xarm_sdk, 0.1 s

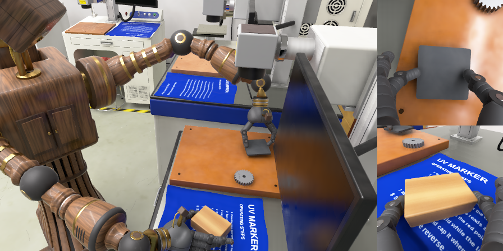R 736 239 -6, 11 93 -34, 99 -7 13, 101, tips 0 -62 145, 23 88 140, 0 57 147, -23 88 140. L 596 621 29, 36 -27 -89, -60 -80 0, 68, tips 0 47 145, 23 -78 145, 0 -39 141, -23 -78 145. Camera 1080 -113 702, -64 51 -58, 62 79 1
right.set_servo_cartesian([735.8, 238.9, -6.5, 159.6, -68.6, 104.9])
right.set_gripper_position(680)
right.move_thumb(0.0, -61.5, 145.3)
right.move_index(23.0, 88.1, 140.1)
right.move_middle(0.0, 57.0, 147.0)
right.move_ring(-23.0, 88.1, 140.1)
left.set_servo_cartesian([596.2, 620.8, 28.5, -179.8, -26.8, -36.6])
left.set_gripper_position(459)
left.move_thumb(0.0, 47.3, 144.9)
left.move_index(23.0, -77.8, 145.0)
left.move_middle(0.0, -38.5, 140.6)
left.move_ring(-23.0, -78.0, 145.0)

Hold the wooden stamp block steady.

right.set_servo_cartesian([735.6, 238.7, -6.4, 159.5, -68.6, 105.0])
right.set_gripper_position(579)
right.move_thumb(0.0, -56.5, 146.1)
right.move_index(23.0, 86.3, 140.5)
right.move_middle(0.0, 49.4, 147.9)
right.move_ring(-23.0, 86.3, 140.5)
left.set_servo_cartesian([595.9, 620.1, 38.9, -179.9, -26.8, -36.6])
left.set_gripper_position(360)
left.move_thumb(0.0, 29.8, 142.9)
left.move_index(23.0, -78.0, 144.5)
left.move_middle(0.0, -15.4, 133.7)
left.move_ring(-23.0, -77.3, 145.3)
